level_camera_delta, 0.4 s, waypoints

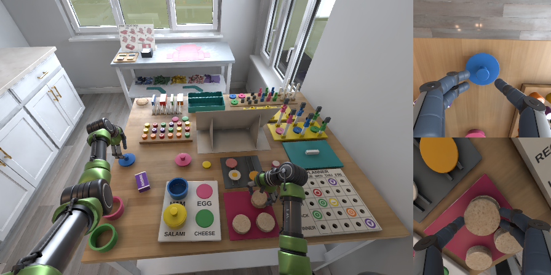R 234 779 408, 0 100 0, 85 0 -52, 59, tips 0 -39 145, 12 37 146, -12 37 146. L -428 749 640, 0 100 0, 0 0 100, 44, tips 0 31 145, 12 -30 147, -12 -30 147. Base. Camera 1691, 0 71 70, 100 0 0

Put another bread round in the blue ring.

R428458509500490500485t500504500i500496499m500495499 L500500500500502501501t500501500i500500500m500500500 B500499500
